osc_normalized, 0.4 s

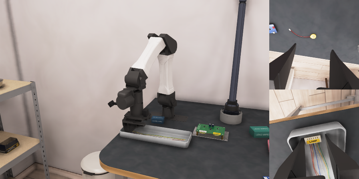R 304 -412 17, -3 1 -100, -100 -2 3, 46. L 399 294 124, 11 2 -99, -2 100 2, 75. Camera 1215 23 530, -87 -38 -30, -39 92 -3

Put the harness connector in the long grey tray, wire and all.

[-0.019, 0.005, 0.296, 0.003, 0.012, -0.003, -0.39, 0.000, 0.000, 0.000, 0.000, 0.000, 0.000, -1.00]
